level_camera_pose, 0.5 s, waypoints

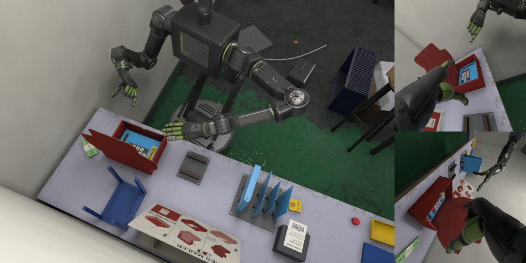R -343 1083 727, -41 48 -78, 89 0 -46, 72, tips 15 -12 123, 15 105 124, 6 44 78, -10 40 69, -21 39 64. L -39 1084 538, -27 96 4, 96 27 -12, 96, tips 15 -21 124, 27 -143 97, 4 -154 101, -18 -145 98, -39 -123 85. Base. Camera 1280, 1 89 46, 100 -1 0
R414771432459548422589500454072t500500500i500500500m500500500r500500500l500500500 L490771384473596504596527488096t500500500i500500500m500500500r500500500l500500500 B500500500

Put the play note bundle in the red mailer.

R411772429456552427583493445051t500512501i500485501m500500496r500500497l500500496 Lm500498497l500500499
